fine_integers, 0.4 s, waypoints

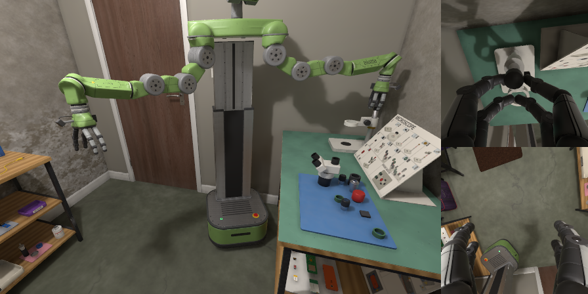R 432 -696 997, 15 2 -99, -58 -81 -10, 126, tips 18 -74 147, 18 74 147, -18 74 147, -18 -74 147. L 173 798 1028, -3 -5 -100, 87 -50 0, 29, tips 19 21 147, 18 -24 147, -18 -7 143, -18 8 143. Base. Camera 1268 -224 1348, -90 9 -42, 11 99 -3
43153,-69637,99744,-29184,9448,-2038,12610,1843,-7383,14668,1842,7365,14673,-1842,7365,14673,-1842,-7364,14674,17325,79758,102826,26951,15542,-875,2886,1851,2102,14659,1842,-2384,14705,-1842,-686,14309,-1842,815,14321,0,0,0

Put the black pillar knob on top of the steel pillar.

43154,-69646,99739,-29179,9445,-2046,12610,1843,-7381,14669,1842,7362,14674,-1842,7362,14674,-1842,-7362,14674,17435,79714,102810,26328,16525,-886,4192,1851,2911,14662,1842,-3078,14708,-1842,-2059,14500,-1842,2137,14512,9,1,0
